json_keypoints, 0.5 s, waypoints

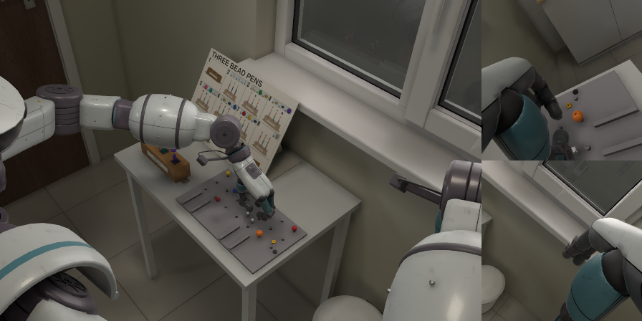R 594 -582 1175, -1 0 -100, 100 0 -1, 119, tips 21 -14 152, 30 130 154, 6 130 155. L 724 -81 787, -1 -5 -100, 3 100 -5, 6, tips 24 -39 134, 26 -78 135, 9 -54 93. Base. Camera -16 -640 1823, 57 47 -67, 64 -77 0
{"right": {"points": [595.3, -582.0, 1295.3, 524.6, -582.1, 1176.0, 663.6, -582.1, 1174.6], "thumb": [21.3, -13.6, 151.9], "index": [30.0, 129.6, 153.6], "middle": [5.7, 130.3, 154.5]}, "left": {"points": [725.1, -75.0, 907.1, 724.8, -68.4, 786.5, 724.0, -94.6, 788.0], "thumb": [24.2, -39.3, 133.8], "index": [26.3, -77.8, 135.3], "middle": [8.6, -54.1, 92.6]}, "base": [0.0, 0.0, 0.000]}

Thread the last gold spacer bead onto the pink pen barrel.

{"right": {"points": [594.9, -582.5, 1295.5, 524.4, -582.4, 1176.0, 663.4, -582.4, 1174.9]}, "left": {"points": [719.9, -150.7, 878.5, 721.2, -145.2, 758.0, 714.4, -170.2, 759.6], "thumb": [24.3, -39.8, 133.7], "middle": [8.6, -54.4, 92.3]}, "base": [-0.1, 0.0, 0.000]}
